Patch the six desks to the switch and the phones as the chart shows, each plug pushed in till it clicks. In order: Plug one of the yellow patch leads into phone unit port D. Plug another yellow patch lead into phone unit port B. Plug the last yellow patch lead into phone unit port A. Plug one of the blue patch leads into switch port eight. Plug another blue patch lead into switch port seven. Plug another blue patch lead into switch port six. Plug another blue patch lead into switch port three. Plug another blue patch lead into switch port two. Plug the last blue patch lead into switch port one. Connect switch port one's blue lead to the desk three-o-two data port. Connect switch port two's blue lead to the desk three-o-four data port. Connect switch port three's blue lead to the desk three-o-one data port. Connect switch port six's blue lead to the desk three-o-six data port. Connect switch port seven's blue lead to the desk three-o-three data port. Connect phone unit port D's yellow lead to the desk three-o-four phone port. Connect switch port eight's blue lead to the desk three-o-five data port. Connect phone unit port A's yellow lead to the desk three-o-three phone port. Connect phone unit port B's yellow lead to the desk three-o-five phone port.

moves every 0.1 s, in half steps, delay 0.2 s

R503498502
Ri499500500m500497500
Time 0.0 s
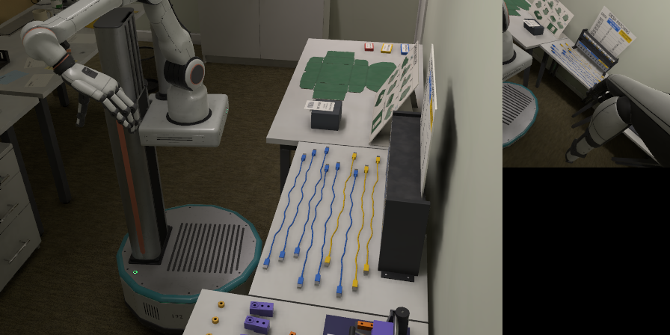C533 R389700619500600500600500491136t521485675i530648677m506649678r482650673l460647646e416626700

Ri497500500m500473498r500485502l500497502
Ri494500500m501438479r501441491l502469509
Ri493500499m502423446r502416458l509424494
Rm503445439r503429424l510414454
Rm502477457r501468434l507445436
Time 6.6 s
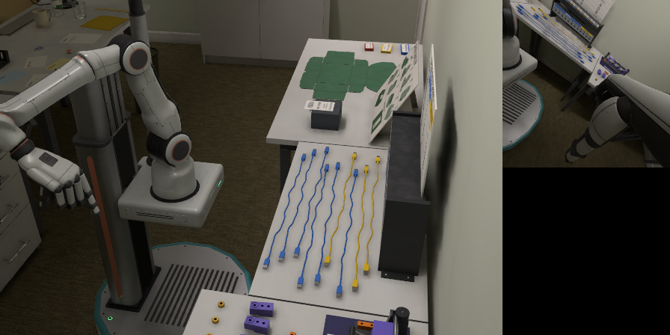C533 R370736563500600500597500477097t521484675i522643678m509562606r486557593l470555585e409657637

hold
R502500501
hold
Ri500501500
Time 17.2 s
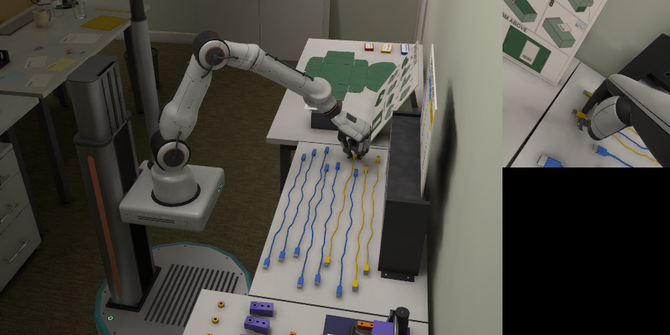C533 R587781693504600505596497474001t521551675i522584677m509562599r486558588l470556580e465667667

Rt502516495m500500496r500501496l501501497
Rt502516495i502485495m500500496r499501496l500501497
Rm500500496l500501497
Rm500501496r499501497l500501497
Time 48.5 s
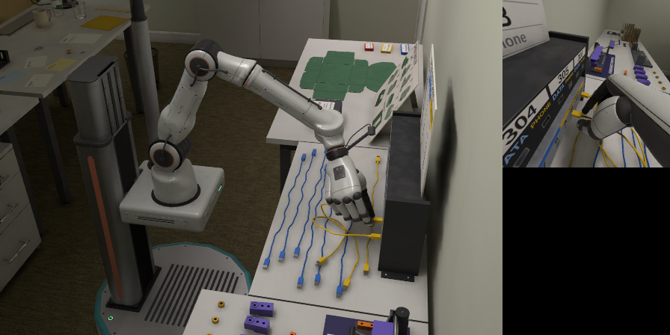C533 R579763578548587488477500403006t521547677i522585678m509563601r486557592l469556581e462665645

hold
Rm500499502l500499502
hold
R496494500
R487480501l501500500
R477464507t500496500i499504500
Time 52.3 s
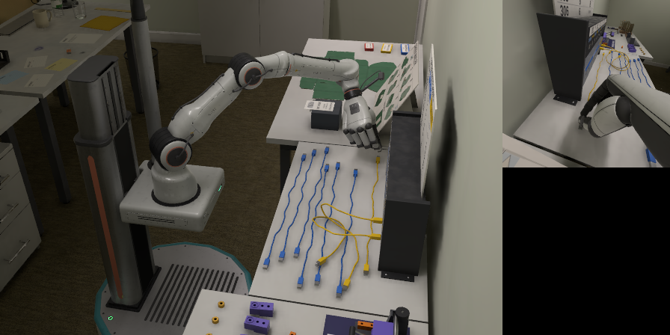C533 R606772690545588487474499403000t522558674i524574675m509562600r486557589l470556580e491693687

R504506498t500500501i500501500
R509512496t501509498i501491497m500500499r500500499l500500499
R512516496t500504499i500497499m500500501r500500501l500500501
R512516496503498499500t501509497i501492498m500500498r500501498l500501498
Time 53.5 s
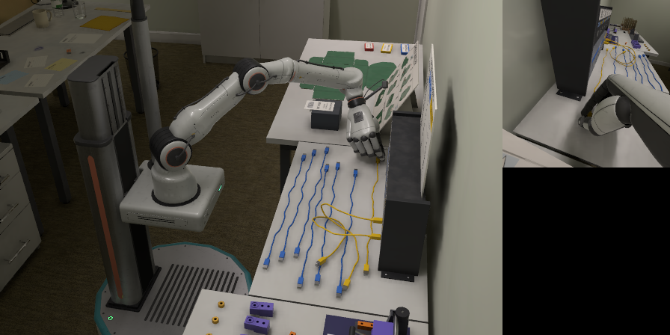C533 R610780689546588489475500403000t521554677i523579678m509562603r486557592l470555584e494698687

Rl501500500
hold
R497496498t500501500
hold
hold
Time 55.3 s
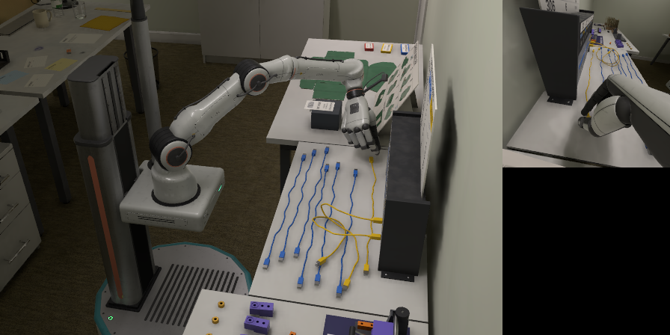C533 R605773690544588482461500408000t521554676i523580678m509562605r486557594l470555585e495700689

R497496498499492502500t500496500i499504500
R495494497497484505500t500490500i498510500
R494490494497476508500t500485500i498515500
R494490494497470508500t500483500i499517500
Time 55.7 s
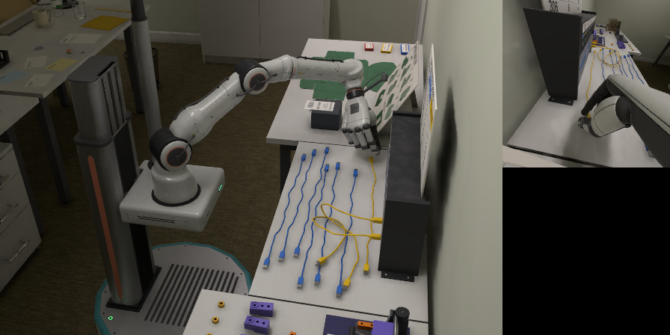C533 R605773690543588483465499406000t521552676i522582678m509562606r486557594l470555585e494699689

R494488491496468510500
R493488493496466510500i500507500
R493488493496466510500
R493488493495468508500
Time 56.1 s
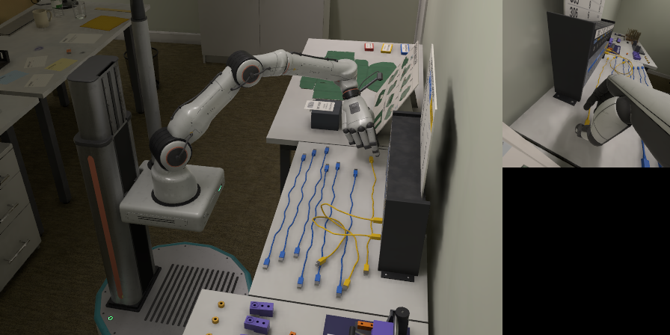C533 R604771689540591490487494401025t521534676i522600678m509562606r486557594l470555585e489691686

R494488491495466508500
R495490492496466510500
R495490492496466510500
R495490492496466510500
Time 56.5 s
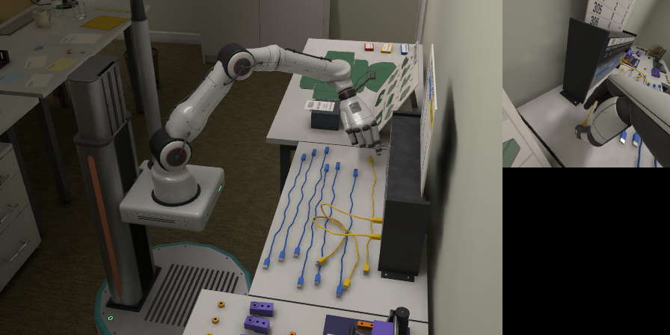C533 R603769688535594496514491401027t521533676i522601678m509562606r486557594l470555585e483683682

R495490492496466510500
R495494492496468507500
R495498492496466507500
R494500494496466510500
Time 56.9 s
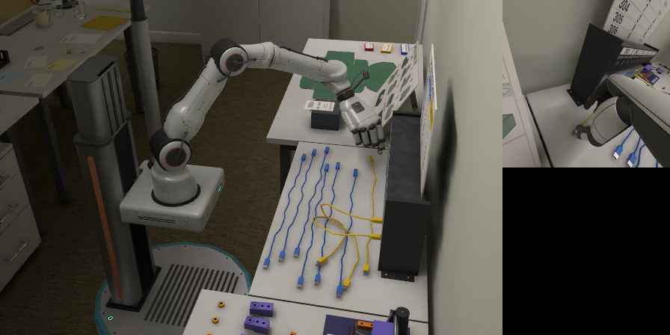C533 R602768687528596501539490409027t521533676i522601678m509562606r486557594l470555585e478677677

R496500495496466510500
R497504493496466510500
R495502492497468508500
R496502495497468508500
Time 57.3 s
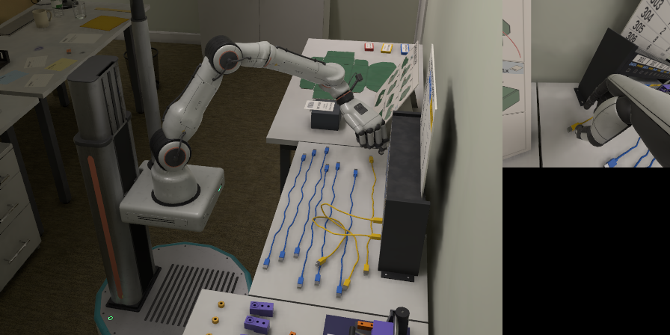C533 R602769686520598504562490422027t521533676i522601678m509562606r486557594l470555585e474673673

R496502495496466510500
R497502493495466508500
R497502493497466508500
R496504495497468508500
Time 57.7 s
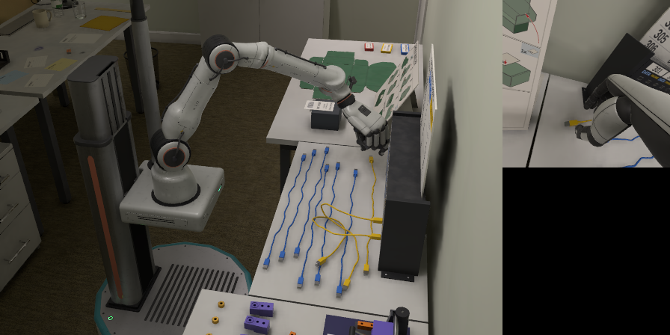C533 R601771685512599505581493441027t521533676i522601678m509562606r486557594l470555585e472671669

R496502495498474506500
R497500498500482504500
R498496496499492502500
hold
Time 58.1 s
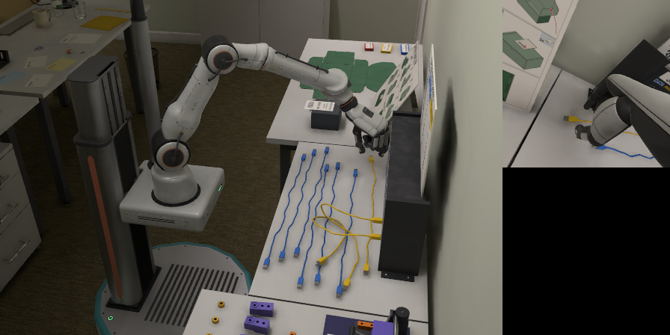C533 R600772684505600504592497460027t521533676i522601678m509562606r486557594l470555585e471670667

hold
hold
R497496501502506497500t501502500i500498500
R497494501503514495500t501508500i500492500
R494492501504524493500t500511500i500489500
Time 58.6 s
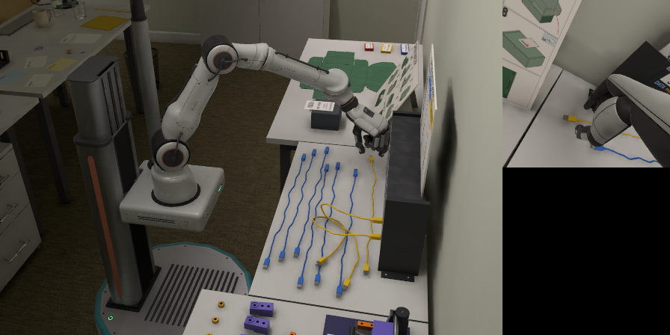C533 R600772684504600504592497462027t521533676i522601678m509562606r486557594l470555585e471670666

R494492501507530493500t500510500i500489500
R496490502506532490500t500509500i501490500
R496490502506532490500t500507500i500495500
R493492503506534490500t500502500i500496500
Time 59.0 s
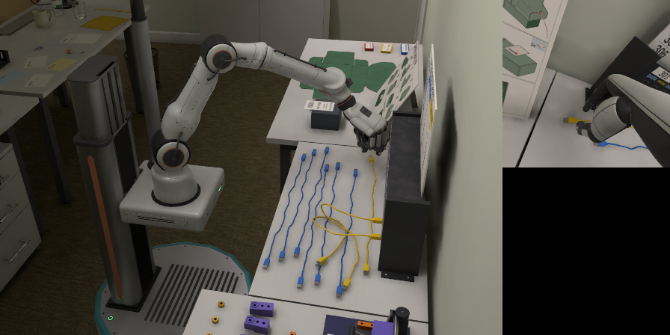C533 R600771685510599506585495447012t521543676i522591678m509562605r486557594l470555585e470670667

R493492503506534490500t500502500
R496490502506532490500t500502499i501495498m500500499r500500499
R495492504505532492500t500500501i500499500m500501500r500500501
R495494504505534492500t500503499i501496499r500500499
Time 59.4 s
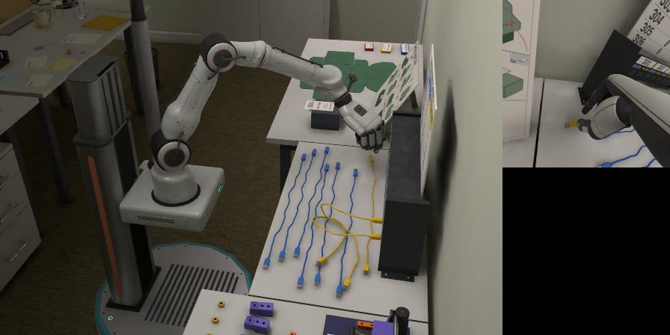C533 R600769686520598508568492427004t521548676i522585679m509562605r486557594l470555585e470670670

R497500505506532490500t501509497i502490497m500500496r500501497l500501497
R497504505506532490500t499500500i500502500m500499500r500500501l501500500
R496504502506532490500t500497502m500500501r500500501l500500501
R495506504508532491500t499495502
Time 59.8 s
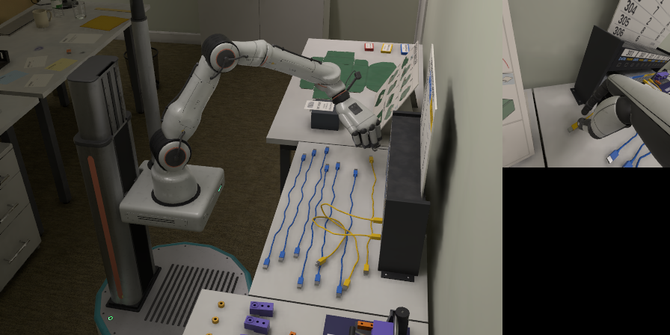C533 R600768687529595507547492412000t522553675i524579677m509562604r486557592l470555584e472672673

R497508505508534491500m500500501
R497508505505534492500
R497508505505532492500
R497506505506532490500
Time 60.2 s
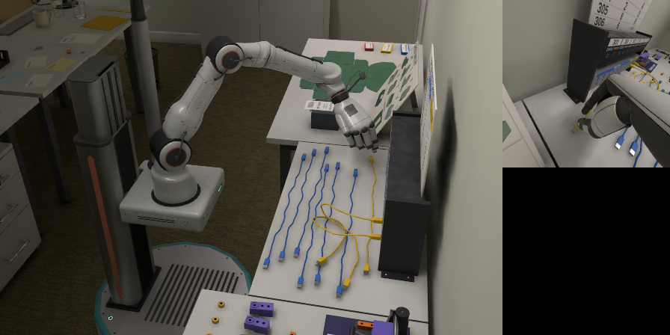C533 R600769688538592504523495403002t521550677i523584678m509562605r486557594l469555585e475675677

R497506505506532490500
R495506504504524493500
R496504502505516496500
hold
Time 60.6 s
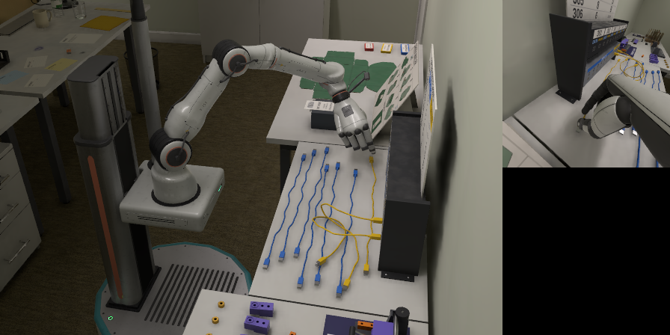C533 R600771689545589498498498400002t521550676i523584678m509562606r486557594l469555585e480680681

R498498499500502500500
hold
hold
R505506496t500502500i499500500
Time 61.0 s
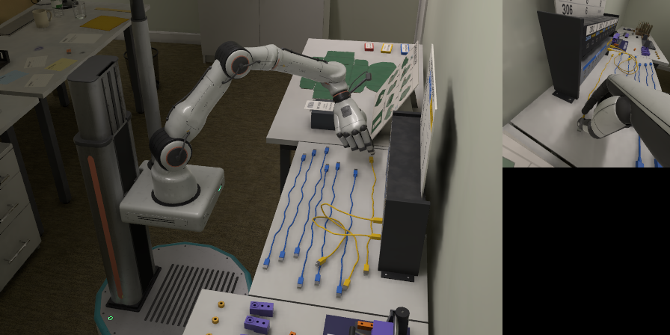C533 R600772689547588496491500400002t521550676i523584678m509562606r486557594l469555585e481682682

R510514495t500504500i500498500
R510518495
R509516496t500502500i500497500
R507516497t500501500i499500500
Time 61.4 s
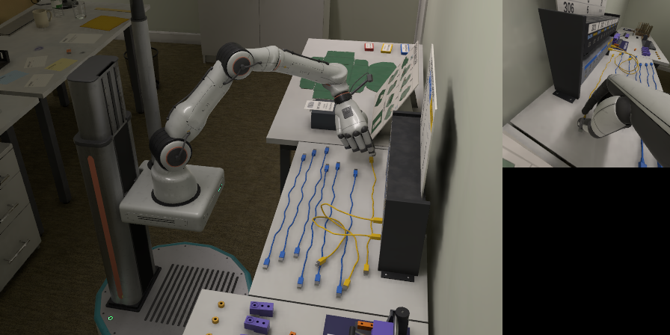C533 R601773689546589496491500400000t521552676i522584678m509562606r486557594l469555585e483683682

R504516498t501507498i501494498m500500497r500500498l501500498
R499514497t500499500i500501500m499500500r500500501l501500500
R499512497t501506498i501495498m500500499r500500499l501500499
R498506499t501511497i502490497m500500496r500500496l500501497
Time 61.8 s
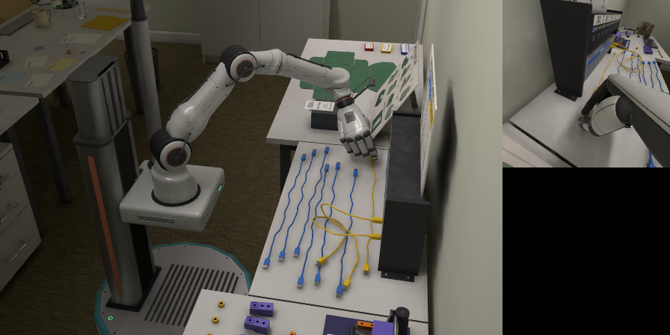C533 R603778688546588496491500400000t522555676i523581678m509562605r486557593l470555584e485685683

Rt501516494i503484494l501500496
Ri502487495m500500495r500500496l501501496
Rt500506497i501494498m500500496r500500496l501501496
Rt498493502i498506503m500500506r500500505l500500505
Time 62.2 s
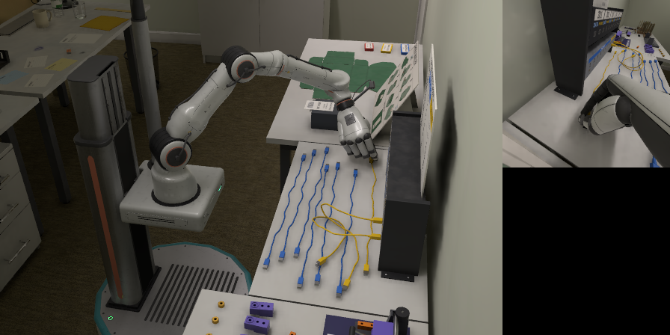C533 R603779688547588496491500400000t523560675i524576676m509562601r486557590l470556581e485686683

R496500500500504500500t499495501i499507502m500500506r500500506l500499505
R491502499501510498500t499497501i499504501m500500502r500501502l500500502
R486502503501516498500t499495501i500501500m500500502r500500502l500500501
R481498504500524500500t499501500i500496499m500500501r500500501
